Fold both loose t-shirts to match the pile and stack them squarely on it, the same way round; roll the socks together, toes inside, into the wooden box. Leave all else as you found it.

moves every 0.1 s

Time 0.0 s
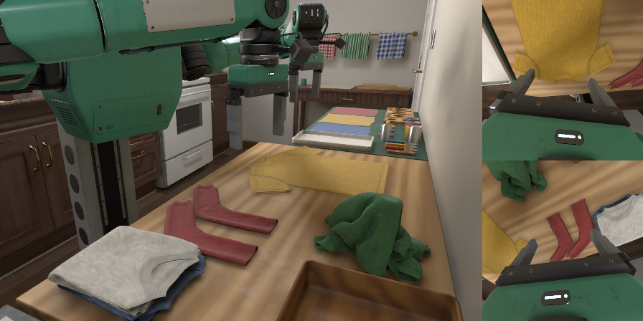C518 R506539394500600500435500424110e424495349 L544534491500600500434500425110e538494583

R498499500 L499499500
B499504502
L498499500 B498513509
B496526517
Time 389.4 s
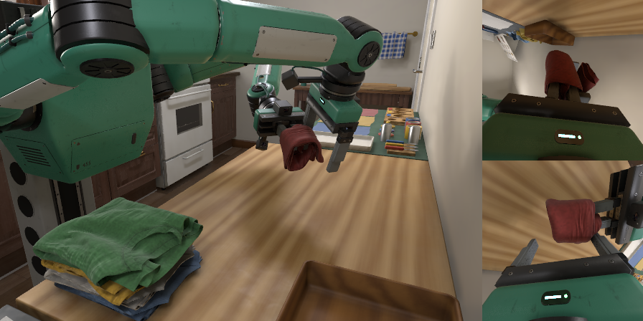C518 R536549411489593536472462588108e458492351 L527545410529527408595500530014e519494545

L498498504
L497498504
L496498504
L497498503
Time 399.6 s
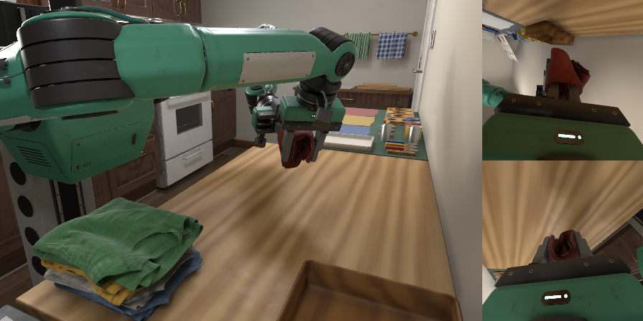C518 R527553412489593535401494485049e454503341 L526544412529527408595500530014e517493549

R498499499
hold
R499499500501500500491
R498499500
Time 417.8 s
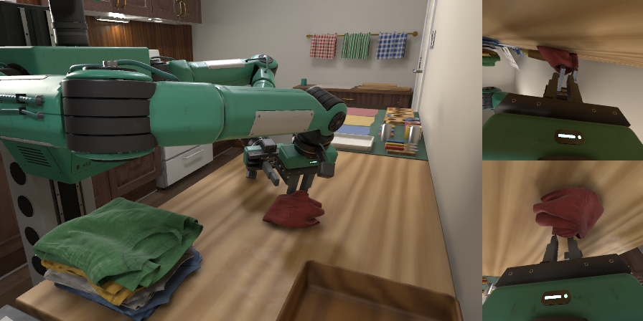C518 R528577422489593535405500469020e459517346 L522572427529528408595500530019e515518562

R499491501499501500500
R499488499499501500505
R499484497498501499500
R500480495497501499505
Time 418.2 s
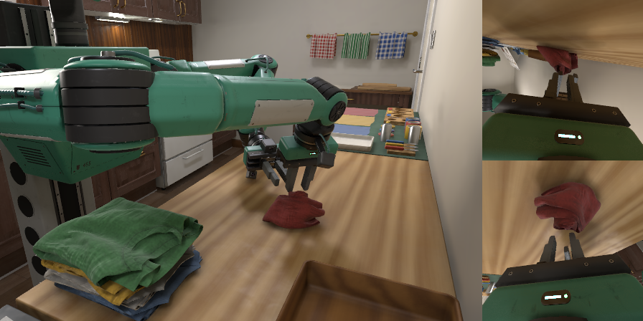C518 R528572421490594534404500471028e459513346 L522572427529528408595500530019e515518562

R500477494496501499500
R500476493496501499505e499481503
R500478492496501499500
R501481491496501499510
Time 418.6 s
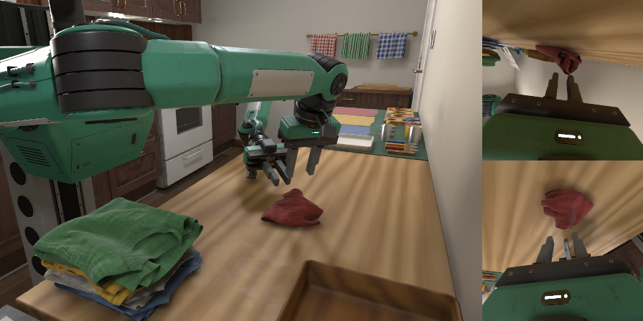C518 R529563418491596528404499472038e458505346 L522572427529528408595500530019e515518562

R501489490496501499500
R500495490496502499514
R500498490495503499500
R500498490495503499514
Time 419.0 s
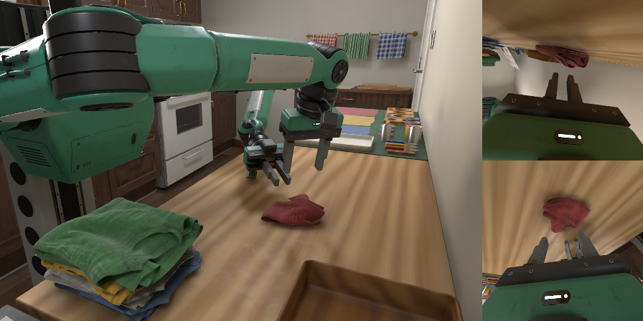C518 R529560415493597523403499475062e458502346 L522572427529528408595500530019e515518562

R499499490495502499500
R499501489495502499511
R500501489496503499500
R500501490496503499510
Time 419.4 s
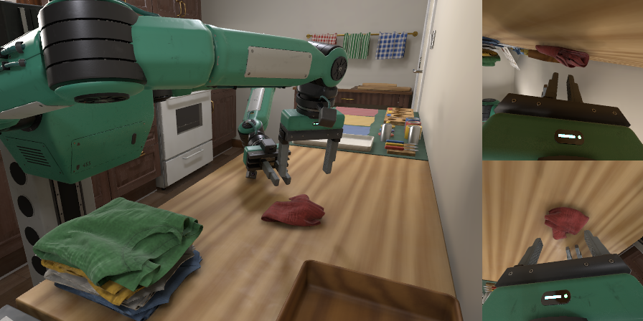C518 R530560410495599515402499479087e457500346 L522572427529528408595500530019e515518562

R499501490496502499500
R499501491497502499507
R499501491497502499500
R499502493497501500500
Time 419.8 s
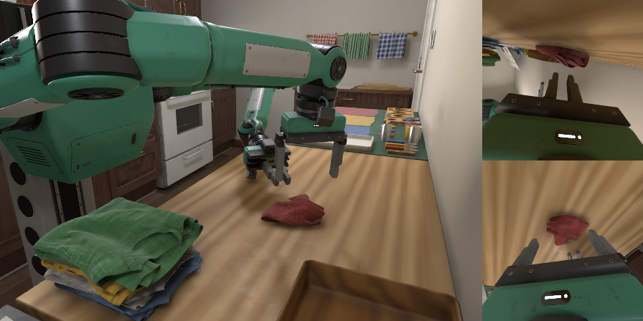C518 R530561405497600509402499483104e456498345 L522572427529528408595500530019e515518562

R499501496
hold
hold
hold
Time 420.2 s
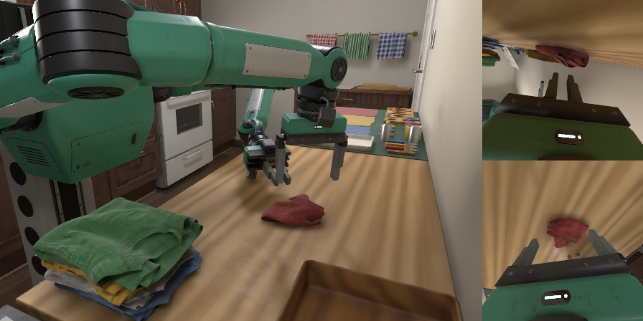C518 R530562405497600508402498483104e456498345 L522572427529528408595500530019e515518562

R500499501500497499500 L498497502
R501499502500494499497 L498496505
R502499503500492499500 L499495508
R503500503499491499500 L499495508
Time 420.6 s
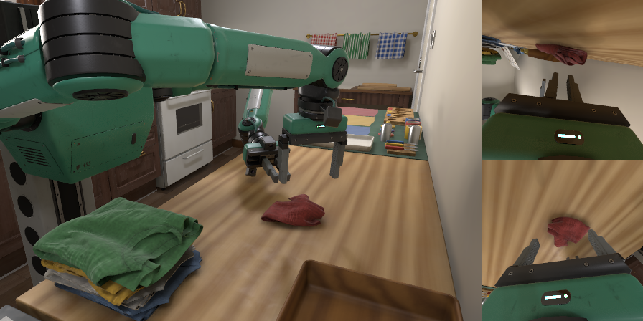C518 R531562406497600508404499473101e457499346 L522571430529528409595500531019e514517564

R503500503499490499500 L498494508
R503500503500489499500 L498494509
R504500503500489499500 L498494510
R504501503499488499496 L498494510
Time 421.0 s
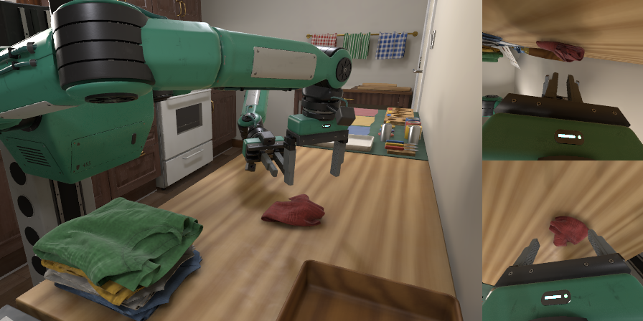C518 R534562407497600506410500457101e459500349 L521569434529528409595500530019e510516569

R504502503499487499500 L499493511
R504502503499487499495 L499493511
R504502503499486499500 L499493511
R504503503499485499500 L500493511
